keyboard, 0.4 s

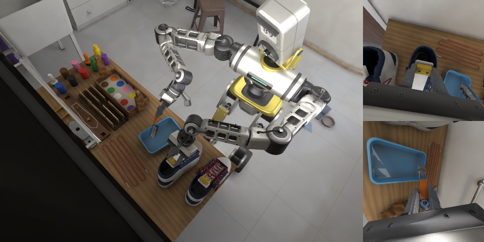R -56 903 541, -50 76 -43, -32 -61 -72, 21. L 13 898 316, -32 89 -32, -71 0 71, 35. Base. Camera 1859, 5 87 49, 100 -5 0

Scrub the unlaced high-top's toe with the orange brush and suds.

R> a1 f20 s6 i4 q20 j12 x21 L> x34
